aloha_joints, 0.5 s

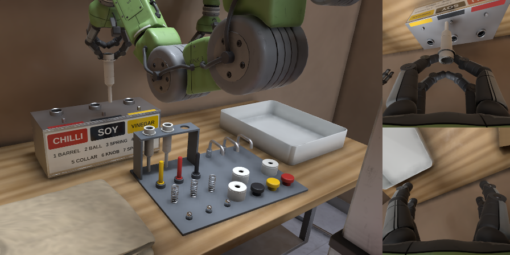R joints 3 69 10 14 143 113 72, 718 -233 257, 0 0 -100, 39 92 0, 126, tips 18 -74 147, 18 74 147, -18 74 147, -18 -74 147. L joints 4 -4 61 78 58 -131 -55, 601 194 330, 50 -13 -86, 24 97 -1, 22, tips 18 19 146, 18 -19 146, -18 -7 142, -18 5 141. Torso joints 823. Base. Camera -247 537 501, 74 -55 -39, -57 -82 6
[0.075, -0.068, 1.060, 1.353, 1.008, -2.290, -0.962, 0.18, 0.018, 0.019, 0.146, 0.018, -0.019, 0.146, -0.018, -0.007, 0.142, -0.018, 0.005, 0.141, 0.057, 1.201, 0.180, 0.239, 2.494, 1.978, 1.261, 1.00, 0.018, -0.074, 0.147, 0.018, 0.074, 0.147, -0.018, 0.074, 0.147, -0.018, -0.074, 0.147, 0.823, 0.000, 0.000, 0.000]

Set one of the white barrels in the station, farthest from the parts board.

[0.181, 0.206, 0.879, 1.151, 0.756, -2.080, -0.946, 0.06, 0.018, 0.002, 0.140, 0.018, 0.004, 0.136, -0.018, 0.002, 0.138, -0.018, -0.004, 0.137, 0.057, 1.201, 0.182, 0.238, 2.494, 1.980, 1.260, 1.00, 0.018, -0.074, 0.147, 0.018, 0.074, 0.147, -0.018, 0.074, 0.147, -0.018, -0.074, 0.147, 0.823, 0.000, 0.000, 0.000]
